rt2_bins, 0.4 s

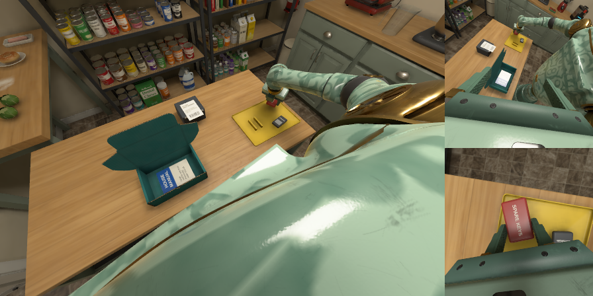R 409 -614 55, 12 -40 -91, -96 -29 0, 51. L 345 200 522, -2 -81 -59, -99 -8 13, 110. Base. Camera 85 -39 623, 39 -29 -88, -59 -80 0

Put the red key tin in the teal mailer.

0 127 179 163 147 131 177 162 128 128 128 128 128 128 0 128 128 128
